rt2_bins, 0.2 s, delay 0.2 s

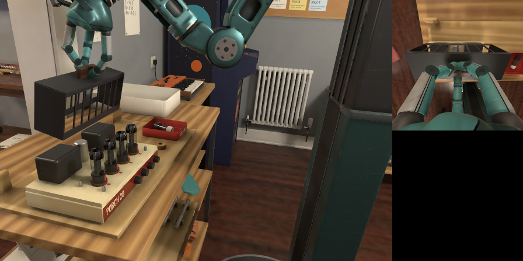R 532 153 1107, 27 -2 -96, -54 -83 -14, 6, tips 0 -6 152, 6 3 151, -19 11 153. Base. Camera 162 743 1223, 16 -92 -37, -98 -19 5

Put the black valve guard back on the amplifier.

0 105 131 118 129 130 128 231 128 128 128 128 128 128 128 128 128 128 128 128
